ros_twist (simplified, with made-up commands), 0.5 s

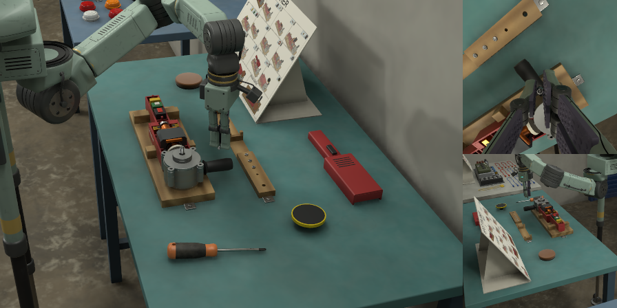R 578 -226 137, 1 0 -100, -59 -81 0, 8. Base. Camera 178 -1494 974, 26 79 -55, 95 -30 3

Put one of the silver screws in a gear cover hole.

twist: {linear: {x: -0.162, y: -0.009, z: 0.028}, angular: {x: 0.01, y: 0.01, z: 1.69}}
gripper: {position: 0.000}
cmd_vel: {linear: {x: 0.000, y: 0.000}, angular: {z: 0.000}}
